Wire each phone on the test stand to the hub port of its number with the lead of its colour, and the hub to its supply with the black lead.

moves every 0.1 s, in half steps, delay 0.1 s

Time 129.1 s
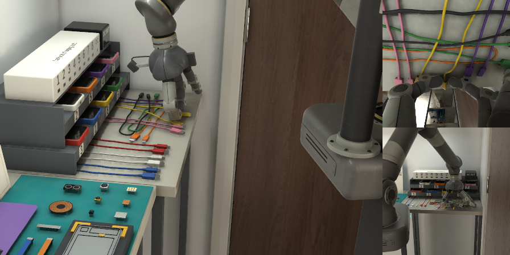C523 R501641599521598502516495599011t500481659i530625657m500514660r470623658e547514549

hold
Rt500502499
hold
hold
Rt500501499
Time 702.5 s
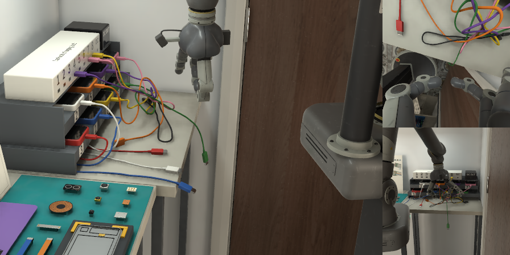C523 R513623581503600507493493600018t500478657i530624657m500520660r470624657e576493538

R507536526498530501500
R505524516499518503500
R503510508501508502500
hold
hold
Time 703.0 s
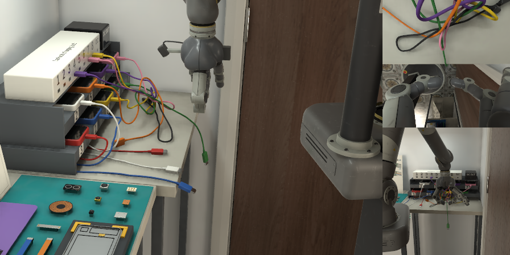C523 R515630586504600505514495599018t500478657i530624657m500520660r470624657e572495541

hold
hold
R509506499504502510500
R519516500509504518500
R529522501514504526500
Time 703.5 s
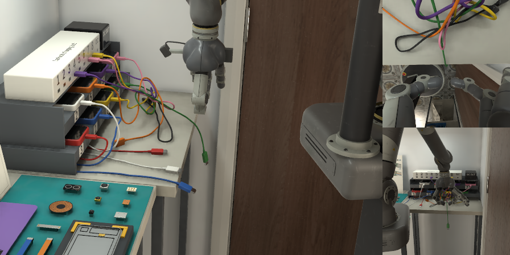C523 R516632586498600508515492599018t500478657i530624657m500520660r470624657e575493540

R532528501517506532500
R527532502518510533500
R521536503520510532500
R512538504519510530500
R505538504516510530500
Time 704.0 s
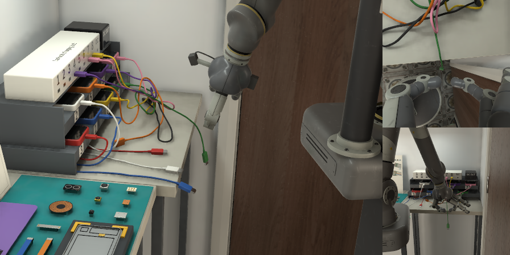C523 R522641588471592525527482595018t500478657i530624657m500520660r470624657e579491539

R500534504516508525500
R499528503513508520500
R499516498507504512500
R500506500503502505500
hold
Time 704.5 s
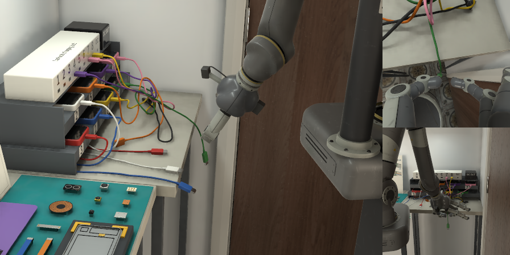C523 R521647588459584535535479591018t500478657i530624657m500520660r470624657e573495543

hold
R498510501
R497518502
R494526501501502502500
R496530500
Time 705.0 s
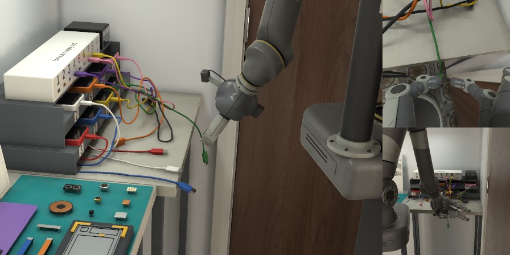C523 R520651589459584536536479591018t500478657i530624657m500520660r470624657e569498546

R493532500499502503500
R491532501500502504500
R489526502502502503500
R487520501502502503500
R487514501500502504500
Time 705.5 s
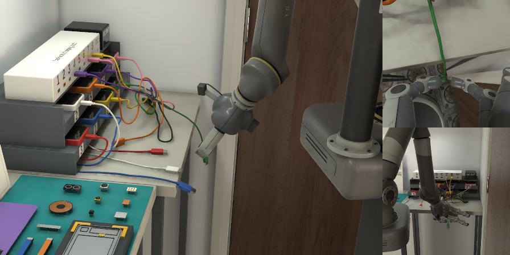C523 R517658589457582537538479590018t500478657i530624657m500520660r470624657e560504550

R489510502500502504500
R493506500
hold
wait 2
R499502503t500505500m500495500
R498504501
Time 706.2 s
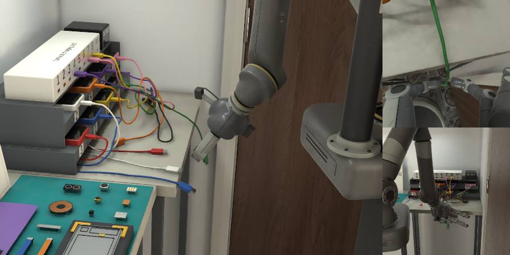C523 R516660589456581538539480590018t500478657i530624657m500520660r470624657e558506552

hold
R500500500t500504500m500495500
Rm500495500
Rt500503500m500495500
Rt500504500m500495500
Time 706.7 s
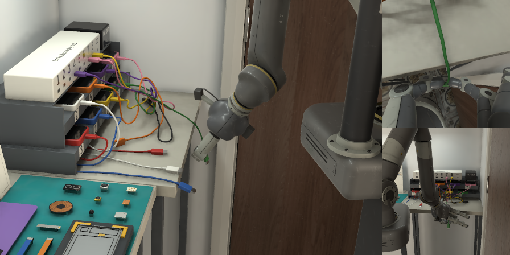C523 R516660589456581538539480590005t500484658i530624657m500512660r470624657e557507552

Rt500504500m500495500
Rt500504500m500495500
Rt500505500m500494500
Rt500505499m500499499
R500498500t500505497i500498502m500492495r500498502
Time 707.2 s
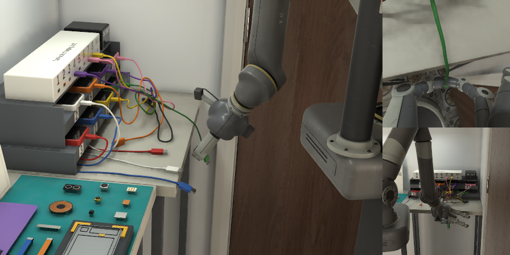C523 R515660589456581538539480590000t500487659i530624657m500509662r470624657e557507552

R503488501498498497500t500508494i500493506m500486491r500495504
R507476500499496494500r500493506
R510462501496494490500i500492506m500487493r500492506
R510454501494490487500i500492506r500492506
R506446506493484481500t500507496i500492506m500487493r500492506
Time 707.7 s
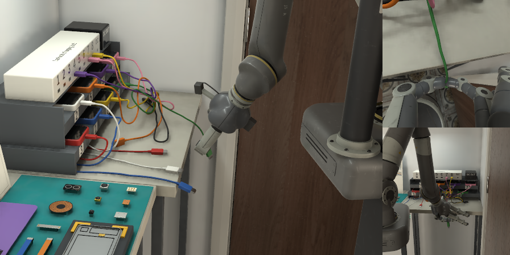C523 R517654589459584534534480592000t500489657i530616664m500507660r470617663e567499548

R500442512492480472500i500492505r500492505
R492444514490476466500t500508495i500492505m500485491r500492505
R486448516491472463500t500510494i500493504m500483489r500492505
R483452522494466461500t500511493i500492505m500481488r500493504
R476454529498460459500t500512492i500493504m500479486r500493504
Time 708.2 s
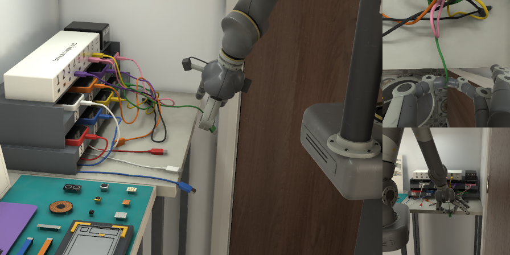C523 R516640592478595521507480598000t500489657i530605672m500507660r470605671e576493542

R469462534501456460500t500514491m500477484r500493504
R464474537503454463500r500494503
R466484536506456468500i500498500r500494503
R470490531507460474500
R474492523507468481500i500498501
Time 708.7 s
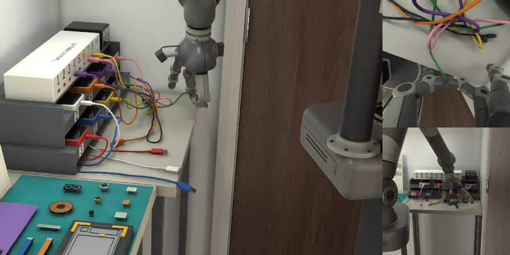C523 R508632602503598521461482590000t500489657i530598675m500506660r470596675e567499546

R479494520506474487500i500497501
R487496513505484490500
R494498506504494495500
Rt500512493m500479487
Rt500509495i500498501m500484491r500497501
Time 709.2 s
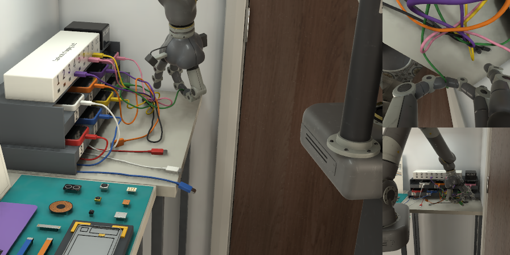C523 R505631605508596526444483581000t500489657i530594676m500506660r470595676e563501546

Rt500506497i500497501m500489494
Ri500499501r500498501
Rr500501500
Ri500501500
Ri500501499
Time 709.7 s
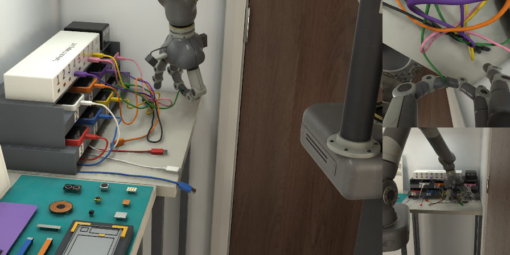C523 R505631605508596526445483581000t500489658i530593677m500507660r470593677e563501546

hold
R498502504499498498500
R494506509499496498500
R491512515501494497500
R490514518501494497500r500501500
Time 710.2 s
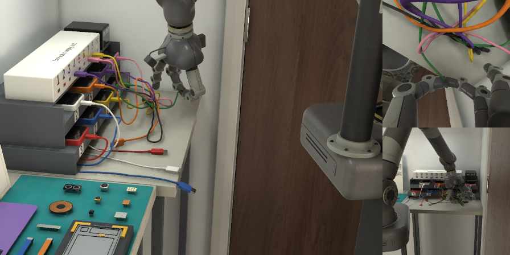C523 R503632607509596526442484580000t500489658i530594676m500507660r470594677e561502547

R487520517500494496500
R485524517500492496500
R486524511
R487522506500496500500
R490518504500496500500
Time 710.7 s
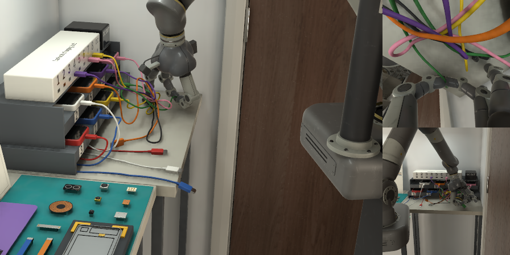C523 R500638611510596526437486577000t500489658i530594676m500507660r470595677e555508551

R494514501500496500500
R497510499
hold
Rt500508495m500486491
Rt500510495m500484490
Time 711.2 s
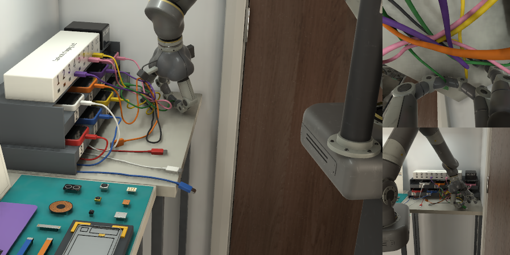C523 R499640611509596527436485576000t500489658i530595676m500507660r470595677e554509552

Rt500511493m500481488
Rt500512493m500480487
R500502500496500498500t500512492i500500501m500480486
R500504500492500498500t500507495i500504498m500487491r500508496
R501506502490502499500t500497499i500513494m500502497r500520488
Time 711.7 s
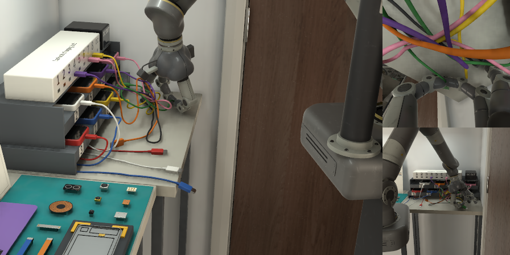C523 R498640611510596525436487576000t500489657i530597675m500506660r470596676e555509553

R501506502493502500500t500490500i500516491m500512500r500520488
Rt500489501i500523484m500514501r500516489
R500500500497500499500t500490501i500520485m500513501r500514489
Rt500495501i500513489m500506501
Rt500499500i500505496m500501500
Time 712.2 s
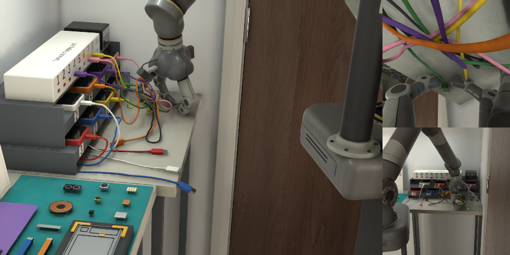C523 R499641611510597521437490577020t500478658i530624657m500521660r470622659e555510555

hold
Rm500498500
Ri500499501m500499500
hold
hold
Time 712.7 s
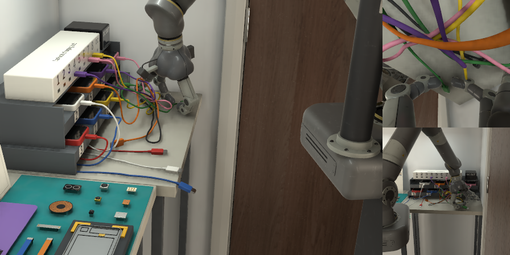C523 R499641611510597521437490577019t500478657i530625657m500520660r470624657e555510555

hold
hold
hold
hold
hold
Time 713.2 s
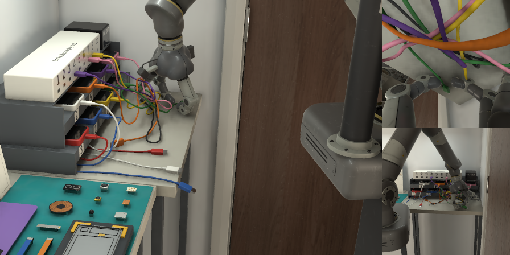C523 R499641611510597521437490577019t500478657i530625657m500520660r470624657e555510555

hold
hold
hold
hold
hold
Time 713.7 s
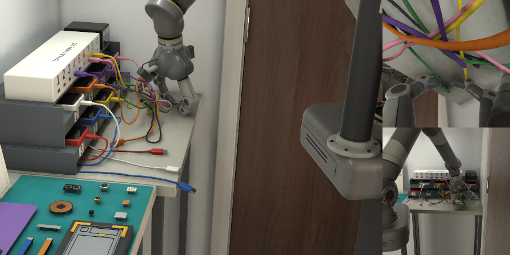C523 R499641611510597521437490577019t500478657i530625657m500520660r470624657e555510555

R507496503500468507500t500498500m500502500
R513494506501440516500
R519492507498446520500
R514494508497466518500
R506496506497484511500
